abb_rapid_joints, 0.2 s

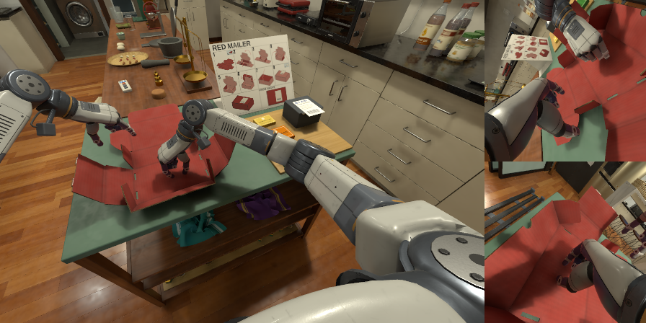R joints 62 19 -57 74 85 -76 -47, 590 -9 798, 1 1 -100, 0 100 1, 13, tips 15 27 125, 15 66 126, 7 43 74, -9 40 66, -21 39 60. L joints 77 23 -56 53 89 -76 -66, 719 134 897, 24 3 -97, -10 99 0, 55, tips 15 0 125, 15 -97 126, 6 -44 74, -10 -40 66, -21 -39 59. Torso joints 576. Base. Camera 121 -33 1288, 63 -28 -72, -40 -91 0
T_ROB_R: MoveAbsJ [62.4,19.0,-57.5,73.6,84.8,-75.7,-47.1], vmax, fine, tool0;
T_ROB_R: g_MoveTo 13.4;
T_ROB_R: Set_thumb [15.1,26.5,124.9];
T_ROB_R: Set_index [14.9,66.4,126.1];
T_ROB_R: Set_middle [6.6,43.4,74.1];
T_ROB_R: Set_ring [-9.5,40.1,65.6];
T_ROB_R: Set_little [-21.3,38.9,59.6];
T_ROB_L: MoveAbsJ [77.3,22.8,-56.5,53.1,89.2,-75.7,-65.5], vmax, fine, tool0;
T_ROB_L: g_MoveTo 55.0;
T_ROB_L: Set_thumb [14.9,-0.1,124.8];
T_ROB_L: Set_index [15.1,-96.6,125.8];
T_ROB_L: Set_middle [6.0,-43.6,74.4];
T_ROB_L: Set_ring [-10.1,-40.4,66.2];
T_ROB_L: Set_little [-21.2,-39.1,59.5];
Set_torso [575.6];
Set_base [0.0,0.0,0.0];

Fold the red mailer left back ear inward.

T_ROB_R: MoveAbsJ [61.8,18.7,-57.9,72.6,84.4,-75.4,-47.8], vmax, fine, tool0;
T_ROB_R: g_MoveTo 9.5;
T_ROB_R: Set_thumb [16.1,29.6,124.6];
T_ROB_R: Set_index [15.0,66.2,125.1];
T_ROB_R: Set_middle [6.5,43.4,73.7];
T_ROB_R: Set_little [-21.1,39.1,59.5];
T_ROB_L: MoveAbsJ [76.9,22.3,-56.5,52.0,89.1,-75.2,-66.4], vmax, fine, tool0;
T_ROB_L: g_MoveTo 41.1;
T_ROB_L: Set_thumb [14.9,-10.3,124.7];
T_ROB_L: Set_index [15.1,-86.1,125.6];
T_ROB_L: Set_middle [6.0,-43.6,74.3];
T_ROB_L: Set_ring [-10.0,-40.4,65.6];
T_ROB_L: Set_little [-20.8,-39.1,59.3];
Set_base [0.0,0.1,0.0];
